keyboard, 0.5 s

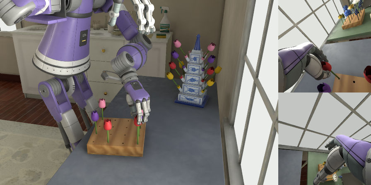R -20 95 594, 0 100 0, 73 0 -68, 96, tips 15 -12 123, 21 106 124, 4 106 125, -13 107 122. L -1 472 834, 9 98 -15, -52 18 83, 24, tips 15 -27 124, 24 -66 125, 6 -66 125, -10 -41 64. Base. Camera 622, 0 40 92, 100 -1 0

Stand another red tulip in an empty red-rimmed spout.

L> d1 r26 x4
